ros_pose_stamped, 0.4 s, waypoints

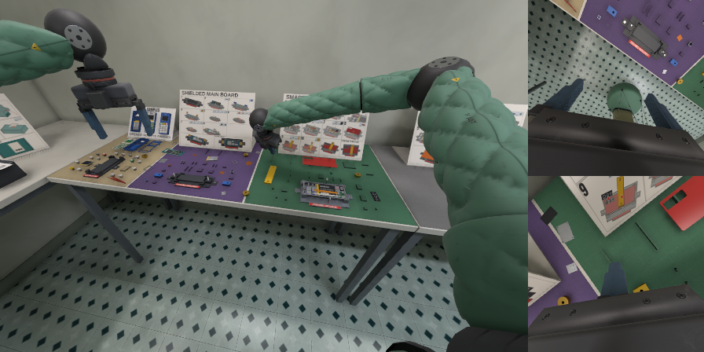R 876 -186 54, 33 -34 -88, -71 -71 1, 0. L 670 286 278, 0 0 -100, 0 -100 0, 110. Base. Camera 148 -13 487, 78 -14 -62, -17 -98 0
right_pose: {position: {x: 0.8761, y: -0.1856, z: 0.0543}, orientation: {x: 0.896, y: -0.370, z: 0.224, w: 0.096}}
right_gripper: {position: 0.0000}
left_pose: {position: {x: 0.6698, y: 0.2861, z: 0.2780}, orientation: {x: -1.000, y: 0.000, z: 0.001, w: 0.000}}
left_gripper: {position: 0.1100}
base: {forward: 0.0000, left: 0.0000, turn_left: 0.000}

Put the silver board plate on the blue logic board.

right_pose: {position: {x: 0.9790, y: -0.1766, z: 0.0534}, orientation: {x: 0.919, y: -0.262, z: 0.283, w: 0.082}}
right_gripper: {position: 0.0001}
left_pose: {position: {x: 0.6698, y: 0.2853, z: 0.2781}, orientation: {x: -1.000, y: 0.000, z: 0.001, w: 0.001}}
base: {forward: 0.0000, left: 0.0001, turn_left: 0.001}
